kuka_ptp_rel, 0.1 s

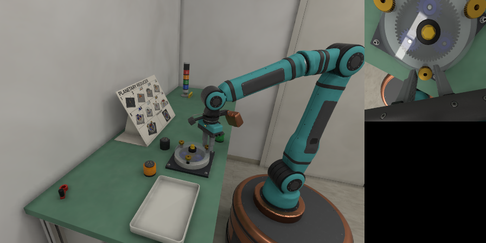R joints -31 -13 124 0 69 159, 441 227 70, 0 0 -100, 79 -62 0, 32. Camera 282 969 537, 32 -85 -42, -93 -37 4

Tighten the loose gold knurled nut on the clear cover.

PTP_REL {A1 -0.03, A2 0.03, A3 -0.02, A4 0.04, A5 0.01, A6 -11.85}
